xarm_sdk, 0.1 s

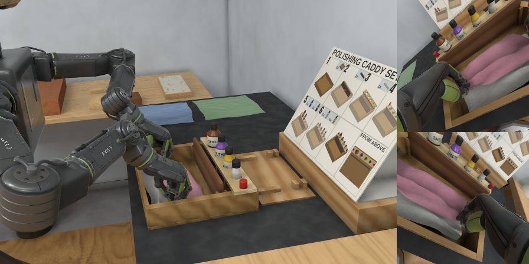R 428 -228 38, 0 5 -100, 100 4 0, 0, tips 12 46 121, 22 45 124, 6 60 123, -10 43 56, -22 42 50. L 424 -24 43, 0 -5 -100, -100 -2 0, 0, tips 15 -37 123, 25 -48 125, 5 -55 123, -10 -43 56, -22 -42 51. Base. Camera 332 -1124 591, 18 91 -39, 98 -21 -5
right.set_servo_cartesian([428.2, -227.9, 37.6, -179.8, -2.9, 92.0])
right.set_gripper_position(0)
right.move_thumb(12.1, 46.5, 120.6)
right.move_index(22.3, 45.2, 123.8)
right.move_middle(6.0, 60.4, 122.8)
right.move_ring(-10.5, 42.6, 55.5)
right.move_little(-22.1, 41.6, 50.5)
left.set_servo_cartesian([424.0, -23.6, 42.8, -179.9, -3.1, -88.8])
left.set_gripper_position(0)
left.move_thumb(15.3, -37.5, 122.9)
left.move_index(25.4, -48.3, 125.1)
left.move_middle(5.3, -55.1, 122.9)
left.move_ring(-9.8, -42.8, 55.7)
left.move_little(-22.0, -42.1, 50.9)
base.move(0.0, 0.0, 0.0)

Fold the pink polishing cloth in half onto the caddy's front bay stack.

right.set_servo_cartesian([421.8, -228.6, 37.4, -179.8, -2.9, 92.0])
right.move_thumb(17.2, 54.0, 117.6)
right.move_index(20.0, 37.2, 120.3)
right.move_middle(6.0, 59.4, 122.4)
right.move_ring(-10.7, 42.6, 55.8)
right.move_little(-21.5, 41.3, 50.8)
left.set_servo_cartesian([419.1, -24.0, 41.8, -180.0, -3.0, -88.8])
left.move_thumb(16.6, -51.1, 117.9)
left.move_index(20.6, -37.9, 120.6)
left.move_middle(5.3, -52.3, 121.6)
left.move_ring(-9.9, -42.9, 55.3)
left.move_little(-21.7, -42.2, 51.0)
base.move(0.0, 0.1, 0.0)
